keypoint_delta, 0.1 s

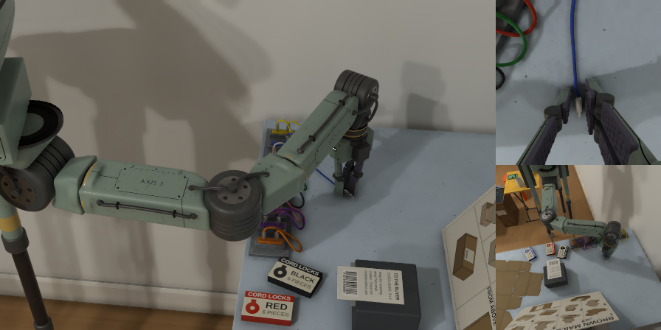R 212 998 1129, 0 100 0, 84 0 54, 18. Base. Camera 1015, 0 64 77, 100 0 0

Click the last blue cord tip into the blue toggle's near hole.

R500503500508500505492500495 B500500500
